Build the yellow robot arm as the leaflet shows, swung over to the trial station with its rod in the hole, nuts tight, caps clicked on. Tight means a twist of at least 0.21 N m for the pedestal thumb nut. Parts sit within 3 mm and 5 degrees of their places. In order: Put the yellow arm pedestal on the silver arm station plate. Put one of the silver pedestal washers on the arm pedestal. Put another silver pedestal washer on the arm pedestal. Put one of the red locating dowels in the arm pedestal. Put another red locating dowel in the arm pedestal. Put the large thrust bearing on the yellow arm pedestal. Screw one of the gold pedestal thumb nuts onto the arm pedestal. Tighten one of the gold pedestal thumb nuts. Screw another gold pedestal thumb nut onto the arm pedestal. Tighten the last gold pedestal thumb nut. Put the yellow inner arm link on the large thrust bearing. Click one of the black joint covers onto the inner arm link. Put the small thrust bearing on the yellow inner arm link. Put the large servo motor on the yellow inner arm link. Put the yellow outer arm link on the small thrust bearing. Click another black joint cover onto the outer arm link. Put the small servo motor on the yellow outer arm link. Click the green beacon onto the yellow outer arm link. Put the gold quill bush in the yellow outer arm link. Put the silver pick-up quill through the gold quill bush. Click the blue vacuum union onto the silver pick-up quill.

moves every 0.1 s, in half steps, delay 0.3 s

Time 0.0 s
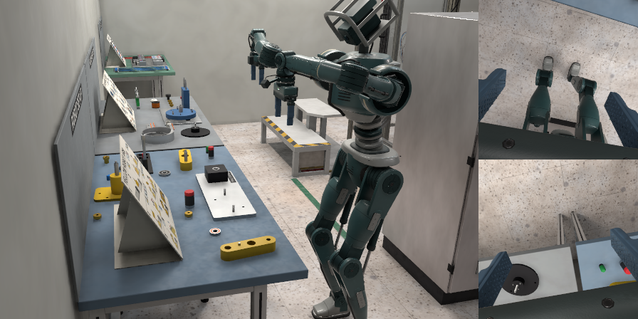C519 R524608821501600500529500404110e536565749 L545612671499600500471500596110e590563612

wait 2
R502498502502500500500
R504494504
R508488508506498498500e498506500
R511484512508498498500e498508500
R513480511510498498500e498510500
R517474513512498497500e498512498
R519470515514496497500e496516500
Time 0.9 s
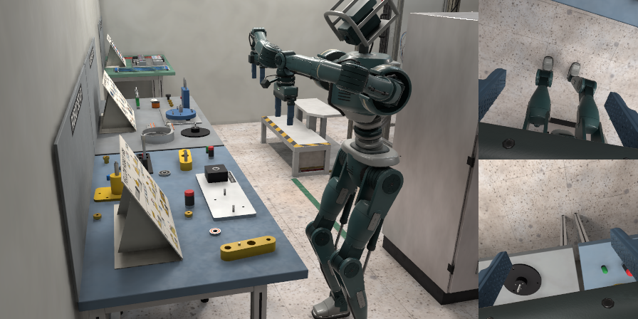C519 R526607823502600503530503405110e535566749 L545612671499600500471500596110e590563612

R521466515516496495500e496520498
R523460513518496495500e496522498
R527454511520496493500e496524498
R528450509520494493500e496522498
R528448507522494493500e496526498
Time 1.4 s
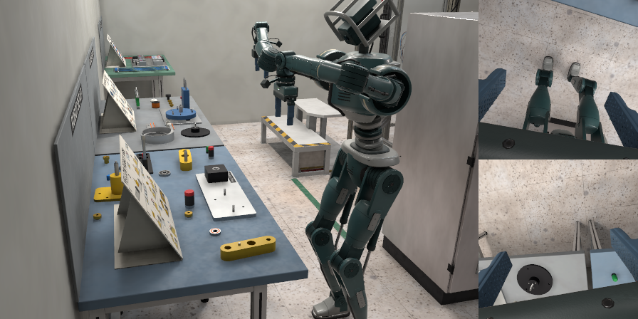C519 R530599826504599516533513407110e535569749 L545612671499600500471500596110e590563612

R528444501524494493500e498528494
R530442495526494491500e498530496
R529438487528492491500e500530494
R529438481528492489500e500534494
R529438471528492489500e500536496
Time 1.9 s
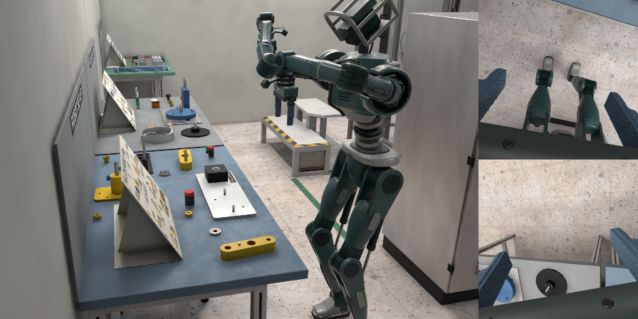C519 R538584828508593536539530413110e534576748 L545612671499600500471500596110e590563612

R528440465530492489500e500536496
R528442457529490487500e502542494
R528448449529490487500e502544498
R525452441529488487500e504542498
R525458433531488487500e508544494
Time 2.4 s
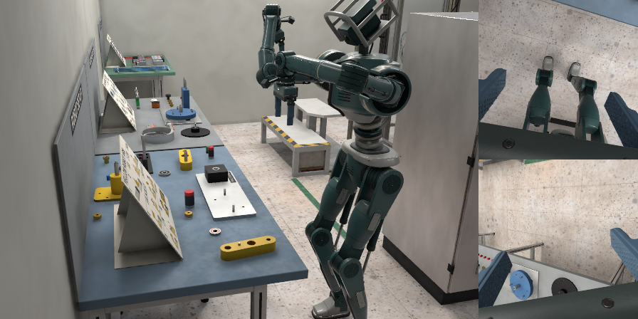C519 R546568821512579560550548428110e534585746 L545612671499600500471500596110e590563612

R525466427531488487500e508544498
R525472423531488487500e510546496
R535482422530496495500e508546500
R567496421529524523500e506540504
R601512424530558555500e499528520
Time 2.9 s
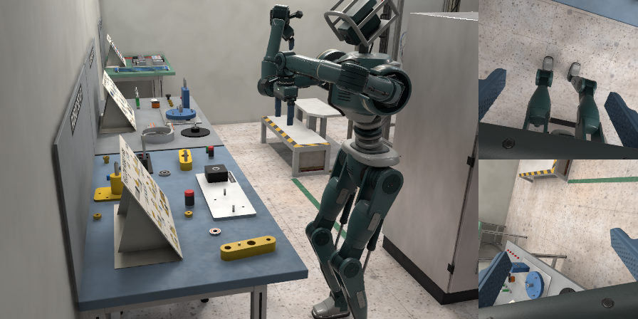C519 R553556803511556582563559450110e536597745 L545612671499600500471500596110e590563612

R613518425529578557500e484520545
R598516418523586531500e473512571
R574516403519588511500e472506585
R549526390514588507500e474504593
R527540381513584511500e480498589
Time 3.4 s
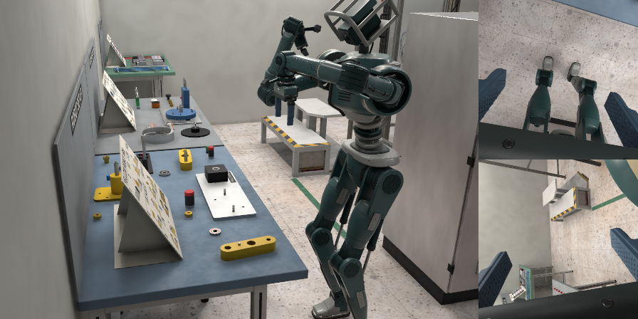C519 R575557782533539586522586453110e536606749 L545612671499600500471500596110e590563612

R506554374511580518500e484490583
R485568377511574524500e487482577
R461584386513570527500e491480574
R440596403513564533500e493476574
R429602431508556544500e495462576
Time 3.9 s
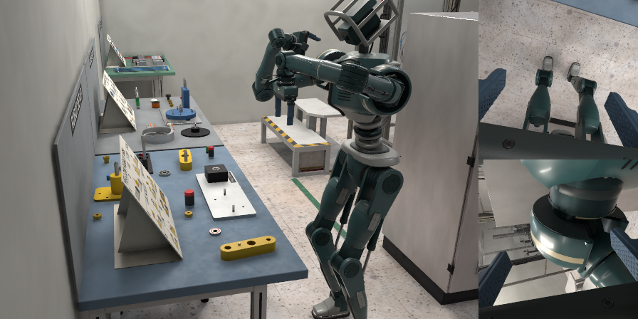C519 R584567752581536546479591465110e530606771 L545612671499600500471500596110e590563612

R439586473498540554500e498438584
R458560508491520560500e502414586
R469542527489508559500e510412582 Le500502500
R469532533488502553500e517424575
R465526534490498548500e523434569
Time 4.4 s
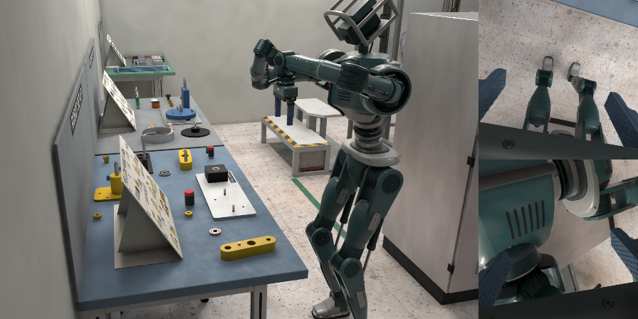C519 R570591734576565511436576489110e528597790 L544612671499600500471500596110e590562612

R466522536492496544500e529438565
R468518535494494540500e531450561
R470514535494494536500e532460555
R471512533495494532500e534464553
R473510533497494528500e534470547
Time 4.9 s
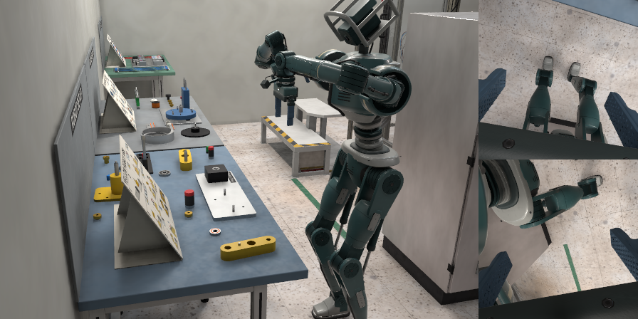C519 R561599743539592504410539483110e533578810 L545612671499600500471500596110e590563612

R477506529497494524500e532478541
R481504525497494520500e530482535
R483504523497494518500e525490527
R487502519499494516500e521492525
R489502515499496512500e519492519
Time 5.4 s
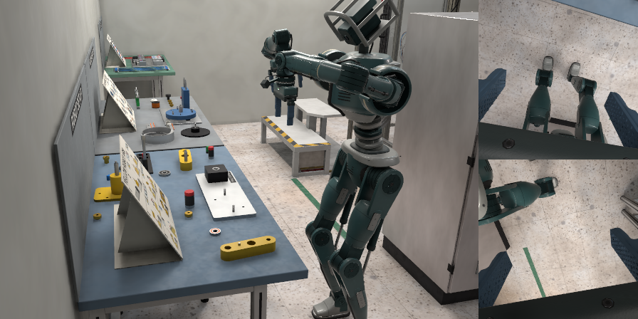C519 R554602752513599501404513476110e542569823 L545612671499600500471500596110e590563612

R493502512500498508500e515494515
R494502508500498506500e508498510
R496500504e506496506
Re502498502
hold
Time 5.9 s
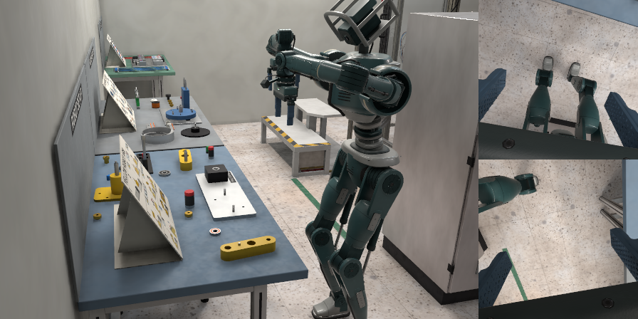C519 R551603756501600500404501472110e548566829 L545612671499600500471500596110e590563612

hold
B501500501
B504499507
B511498517
B519497530
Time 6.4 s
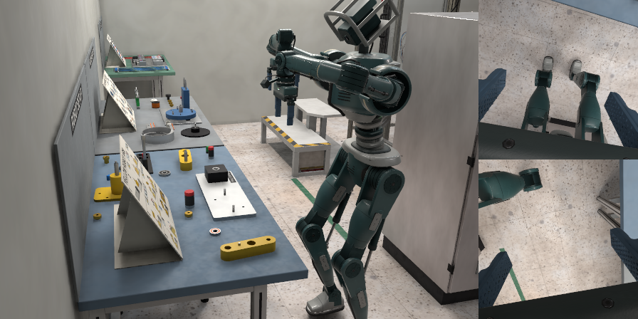C519 R551603757500600500404500472110e548566830 L545612671499600500471500596110e590563612

B526496541
B532495551
B538494560
B543494567
B547493572
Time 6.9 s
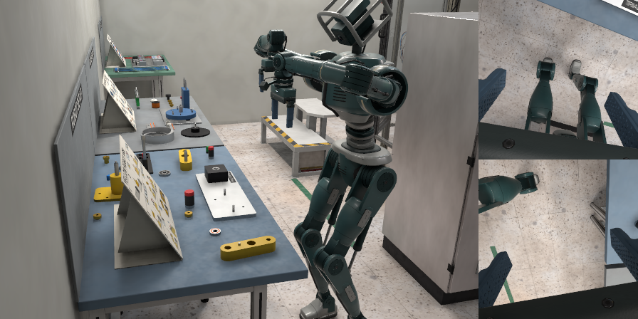C519 R539603747500600500407500462110e533566822 L542612662499600499462500592110e592563608

B549493576
B550494578
B549494578
B548494576
B546494573
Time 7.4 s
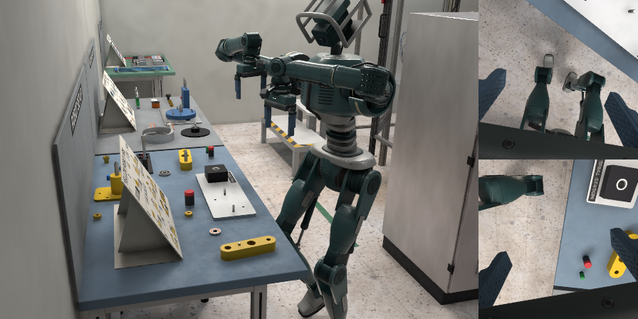C519 R513603717500600500421500439110e489566789 L538612635499600499439500579110e601563597

B543494567
B538495559
B532495551
B526496541
B519497530
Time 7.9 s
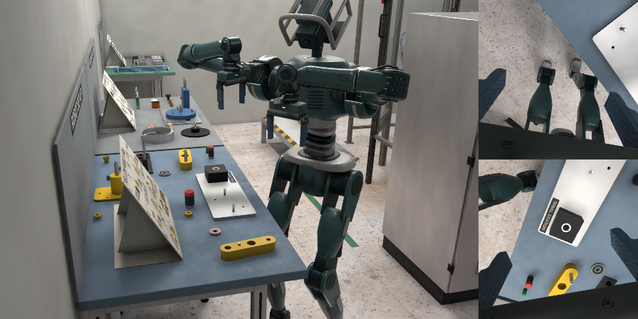C519 R497603679500600500440501420110e453566741 L542612607500600499420500560110e614563587

B511498518
hold
hold
hold
hold
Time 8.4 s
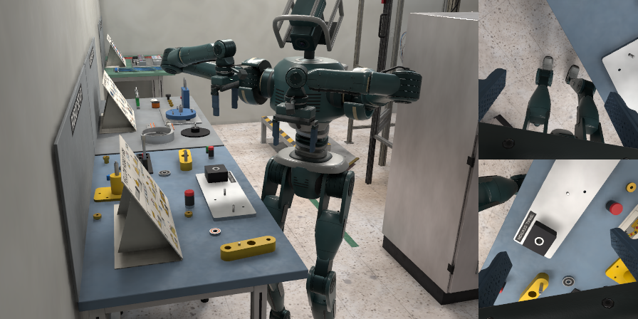C519 R493603662500600501450501414110e440566714 L547612596500600499413500550110e621563584

hold
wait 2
R500502500 L500502500
R500510500e500508500 L500510500e500508500
R500518500e500518500 L500518500e500518500
R500520500e500522500 L500520500e500522500
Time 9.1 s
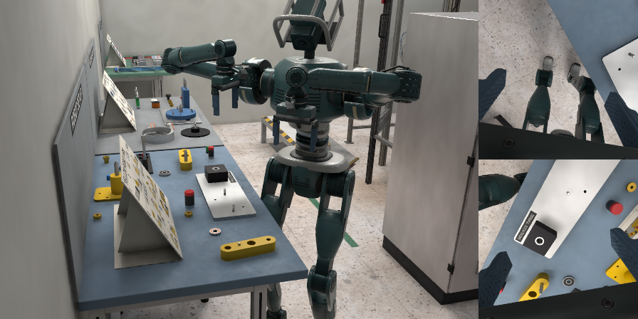C519 R493603663500600500450500414110e441566714 L547612596500600499413500550110e621563584

hold
R500502500 L500502500
hold
hold
hold
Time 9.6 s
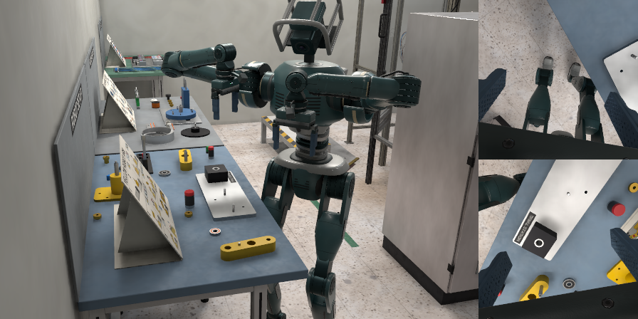C519 R493606662500600500450500414110e440570714 L547616596500600499413500550110e621566584

R482508501500504500462 L520498495500498500500
R460516500500510500500 L542494490500494500500
R436524499500516500500 L564490487500490500500
R418530500500520500500 L581488482500488500500
R406532500500522500500 L593486480500486500500
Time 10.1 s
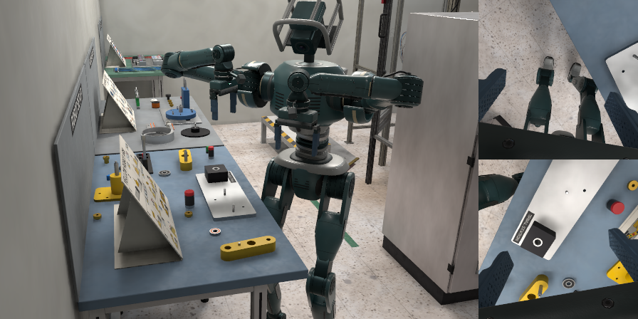C519 R490607662500600500448500415102e440570715 L550615596500600499413500549110e622566584

R404534500500522502500 L597486480500486500500
R402536500500524502500 L597486478500486500500e590518536
R402536500500524502500 L597486478500486498500e590518542
R402536498500524502500 L599486480500486498500e584524546
R402534498498522502500 L599486480502488498500e576532547
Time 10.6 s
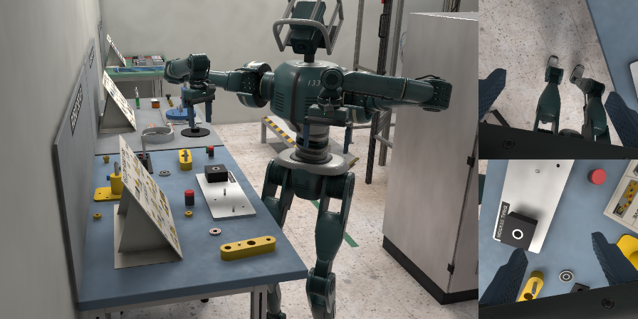C519 R467616662501600500433501426072e440580729 L573612591499600499408499538110e645570589

R402536498500522500500 L597486478502488498500e566532547
R402536498500524500500 L597486478500486498500e562530551
R402536498500524502500 L591488478500486498500
R402534500498524502500 L583490482500488498500
R400534498498524502500 L565490485500490498500
